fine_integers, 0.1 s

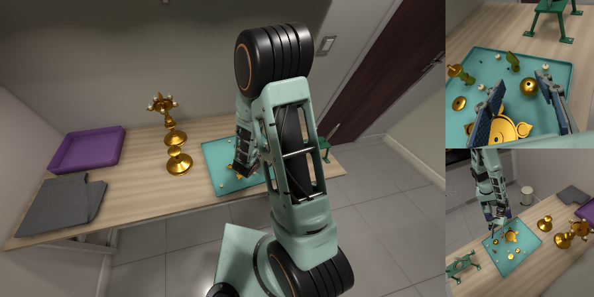R 469 32 875, 67 -37 -65, -48 -88 1, 62. Base. Camera -6 151 1503, 61 13 -78, 21 -98 0
46868,3202,87520,25901,-6511,11998,6232,0,0,0

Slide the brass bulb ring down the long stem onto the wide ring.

47443,1426,86135,25522,-7250,11815,6233,-1,-2,0
